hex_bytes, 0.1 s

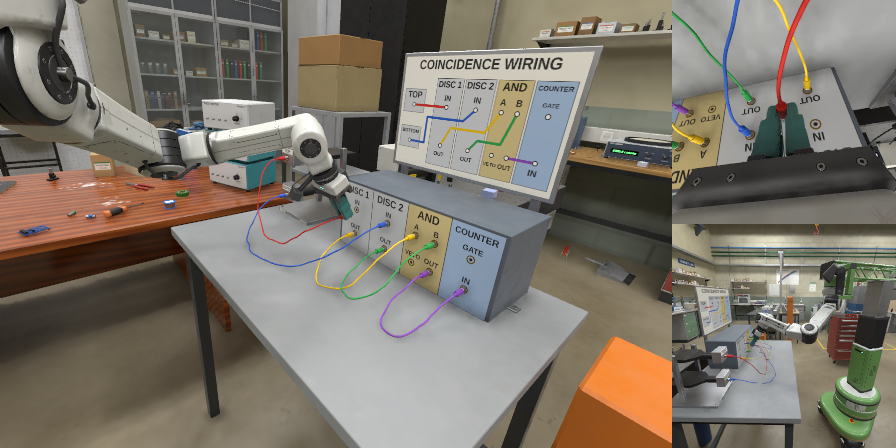R 39 310 823, 41 85 32, -61 0 79, 11. Base. Camera 457, 2 39 92, 100 -5 0

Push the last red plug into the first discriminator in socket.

7F380C8148087FB7E9FFF800800800
